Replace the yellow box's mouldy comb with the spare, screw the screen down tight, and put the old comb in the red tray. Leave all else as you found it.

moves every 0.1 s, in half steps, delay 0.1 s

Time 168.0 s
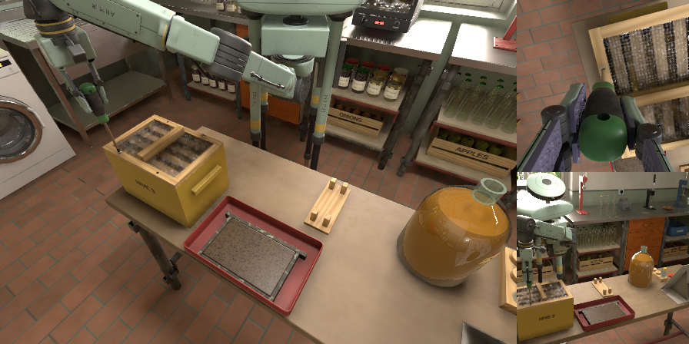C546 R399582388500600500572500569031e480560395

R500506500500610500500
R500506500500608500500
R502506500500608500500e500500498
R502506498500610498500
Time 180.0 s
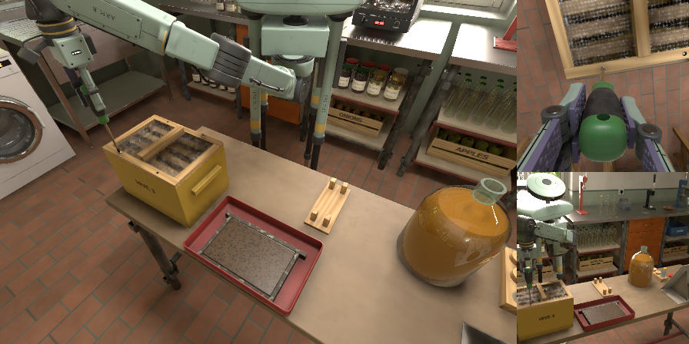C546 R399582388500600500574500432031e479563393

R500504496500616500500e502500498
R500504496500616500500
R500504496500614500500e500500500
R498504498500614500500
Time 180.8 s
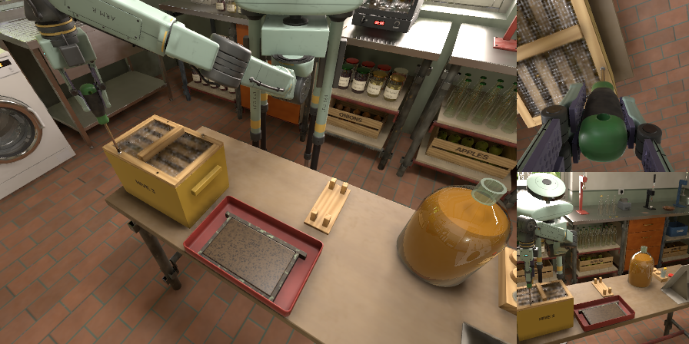C546 R399582388500600500415500447031e479563394

R498504498500614500500e500500500
R498504500500616500500
R496504500500616500500e498500502
R496504500500614500500
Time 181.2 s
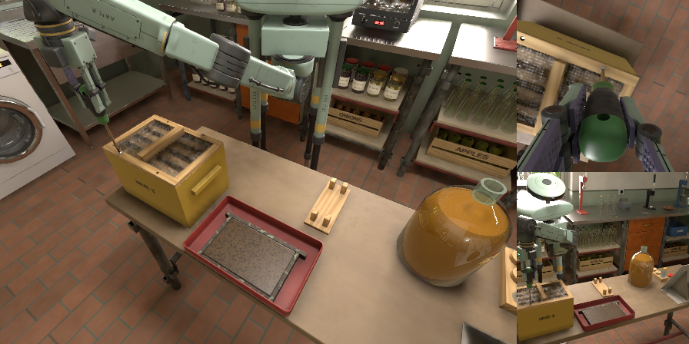C546 R399582387500600500404500530031e479563394

R498504500500614500500e500500500
R498504500500614500500
R498504500500608500500e502502500
R498504500500568500500
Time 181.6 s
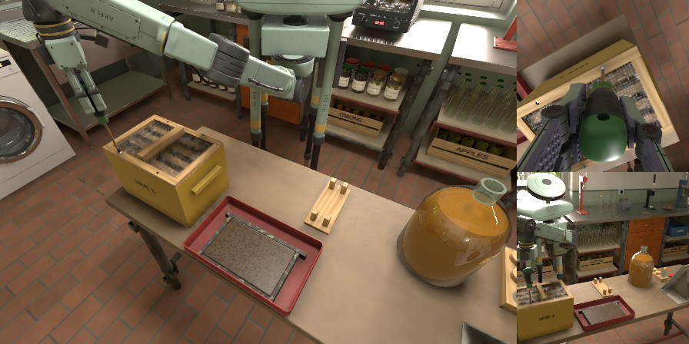C546 R398582388500600500460500592031e478563394

hold
hold
hold
R500496500500496500500
R500490500500486500500e503486510
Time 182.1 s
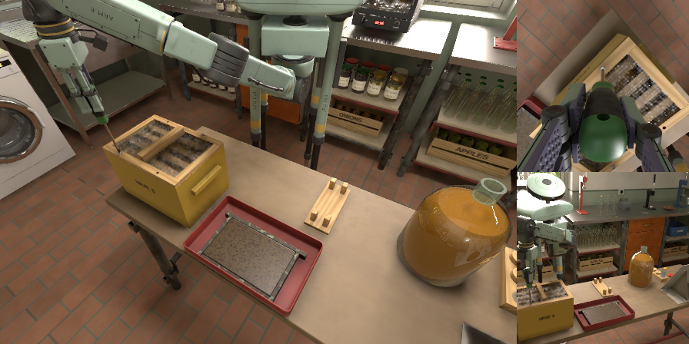C546 R398582388500600500478500598031e478563394

R502490498500452500500
R502494498500414500500
R502498498500394500500
R502500500500392500500
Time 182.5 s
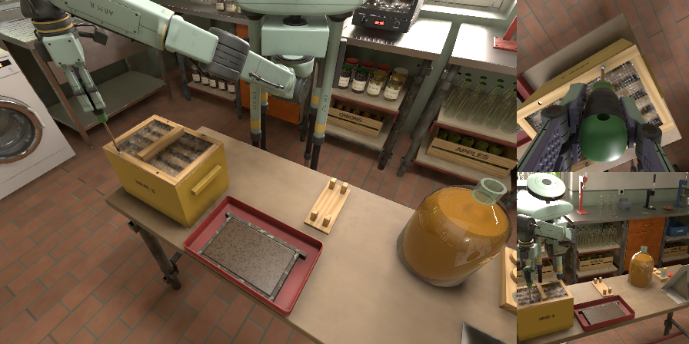C546 R399581388500600500444500583031e479560396

R502500500500386500500
R502498500500388500500
R502500500500386500500e502500498
R502500500500388500500
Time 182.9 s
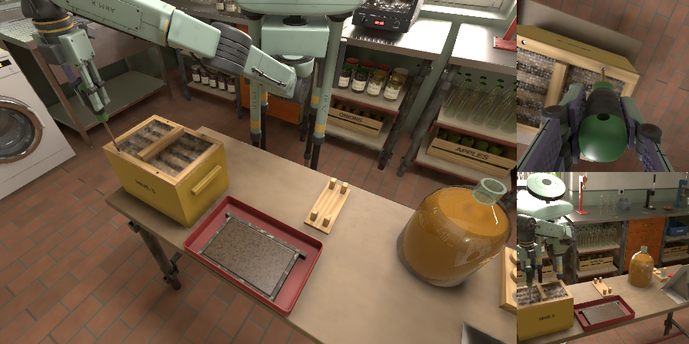C546 R399581387500600500401500513031e480558397

R502500500500388500500e500502498
R502500502500388500500
R500500502500388500500e500502498
R500498502500386500500
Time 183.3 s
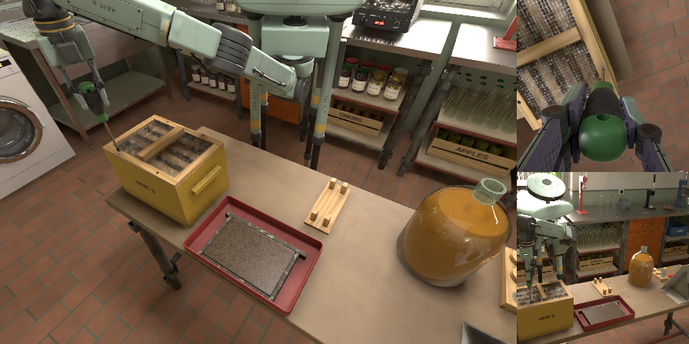C546 R399581387500600500425500434031e481558396

R500500502500386500500e500502500
R502500502500388500500
R500500502500388500500e500502498
R500500502500388500500
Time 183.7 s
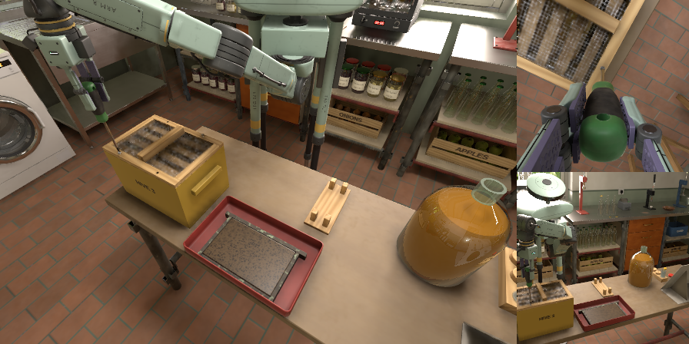C546 R399581388500600500503500400031e481558396

R498500502502386500500e498502500
R498498500500388500500
R498500500500386500500e496502500
R498500502500386500500
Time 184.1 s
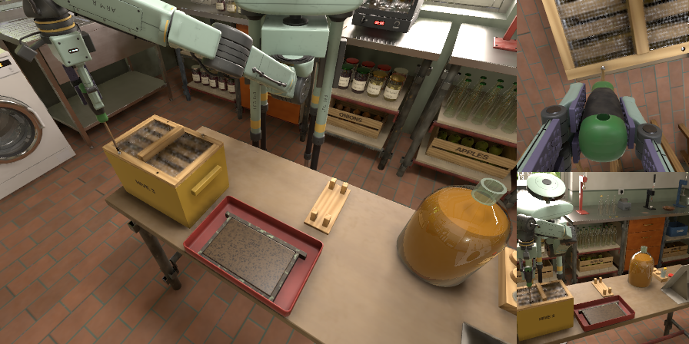C546 R399581388500600500577500436031e481558396

R500500500500388500500e498502500
R498498500500388500500
R498500500500388500500e496502500
R498502500500396500500
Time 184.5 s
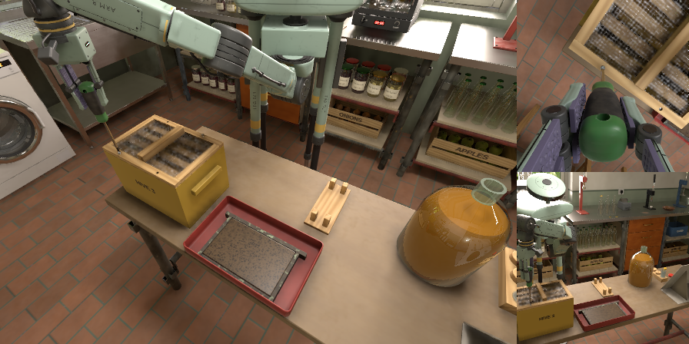C546 R399581388500600500598500518031e480558397

R500508500502434500500
R500512500502484500500
R500510500500544500500
R500506500500590500500
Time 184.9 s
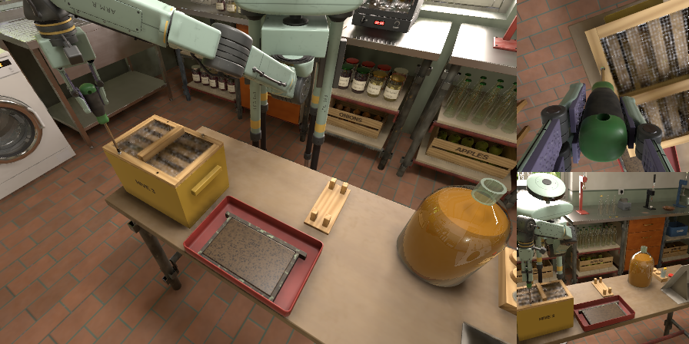C546 R399582388500600500579500562031e481558396

R500508500500610500500
R500506500500616500500
R502506500500616500500
R502506498500614500500
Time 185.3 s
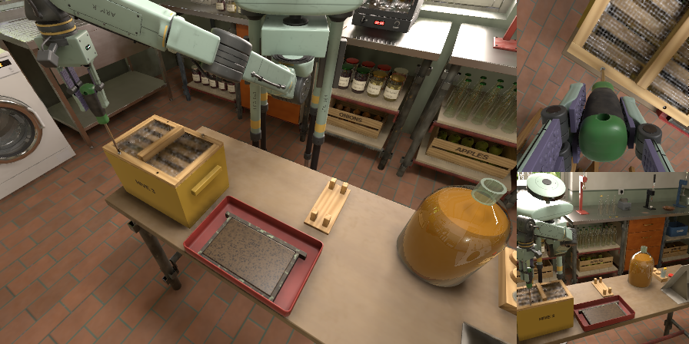C546 R399582388500600500600500490031e480561395

R502506496502616500500
R500506496502616500500e498506496
R500506498500614500500
R500506498500614500500e502502498
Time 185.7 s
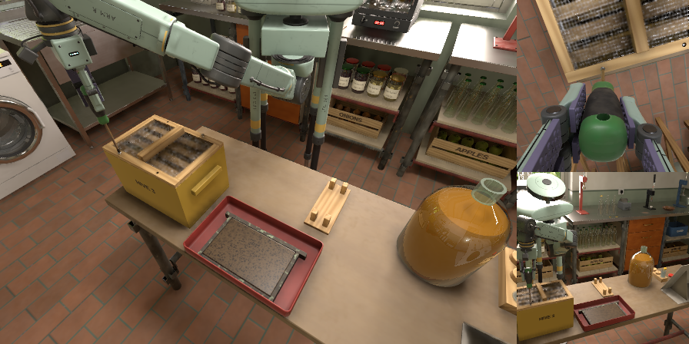C546 R399582388500600500566500425031e480562394

R500506496500616500500
R500506496500616500500e500502498
R498504498500614500500
R498504498500614500500e498500500
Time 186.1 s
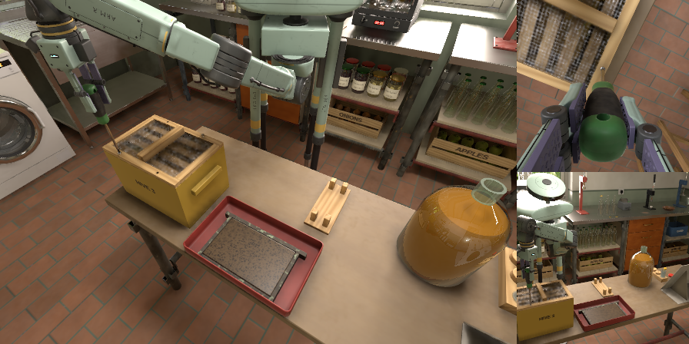C546 R399582388500600500475500403031e480563393

R498504498500616500500
R498506498500614500500e500500498
R498504498500616500500
R496504498500616500500e498500500
